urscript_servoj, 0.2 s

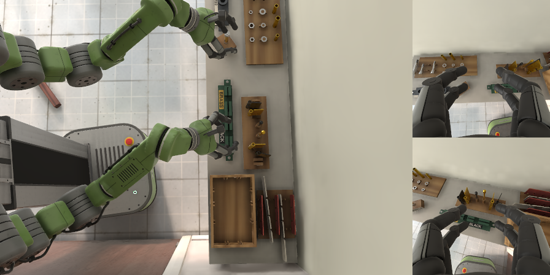R joints -26 -8 33 95 17 -96 135, 574 -13 212, 66 10 -74, 14 -99 0, 51, tips 18 -34 146, 18 34 146, -18 34 146, -18 -34 146. L joints 12 2 27 101 50 -110 109, 615 246 267, 66 -12 -74, -18 -98 0, 52, tips 18 34 147, 18 -34 147, -18 -34 147, -18 34 147. Torso joints 814. Camera 495 -158 1261, 2 14 -99, 99 -14 0
servoj([-0.4563, -0.1322, 0.5690, 1.6656, 0.2959, -1.6736, 2.3536]) # right
rq_move(151) # right
set_thumb([0.018, -0.034, 0.146]) # right
set_index([0.018, 0.034, 0.146]) # right
set_middle([-0.018, 0.034, 0.146]) # right
set_ring([-0.018, -0.034, 0.146]) # right
servoj([0.2075, 0.0365, 0.4779, 1.7648, 0.8747, -1.9249, 1.9015]) # left
rq_move(150) # left
set_thumb([0.018, 0.034, 0.147]) # left
set_index([0.018, -0.034, 0.147]) # left
set_middle([-0.018, -0.034, 0.147]) # left
set_ring([-0.018, 0.034, 0.147]) # left
set_torso([0.814])

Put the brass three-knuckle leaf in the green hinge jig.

servoj([-0.4556, -0.1598, 0.6269, 1.6315, 0.2939, -1.6685, 2.3516]) # right
set_index([0.018, 0.034, 0.147]) # right
set_middle([-0.018, 0.034, 0.147]) # right
set_ring([-0.018, -0.034, 0.147]) # right
servoj([0.2068, 0.0658, 0.4338, 1.7958, 0.8857, -1.9475, 1.9175]) # left
set_torso([0.802])
